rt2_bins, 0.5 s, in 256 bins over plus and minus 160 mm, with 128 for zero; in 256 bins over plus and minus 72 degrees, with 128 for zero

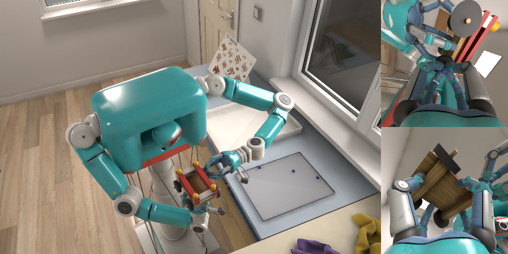R 384 0 363, 0 0 100, -100 0 0, 93, tips 0 -53 123, 39 0 123, 0 53 123, -41 0 124. L 342 67 366, 0 -100 1, 92 1 39, 8, tips 0 11 122, 11 0 122, 0 -10 122, -11 0 122. Base. Camera 919 -254 1203, -66 31 -68, 48 88 -6

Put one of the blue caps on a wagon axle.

0 128 128 128 128 128 128 96 128 128 128 128 128 128 128 128 128 128 128 128 128 128 128 128 128 128 223 128 141 133 144 126 135 128 112 135 112 126 136 128 128 128
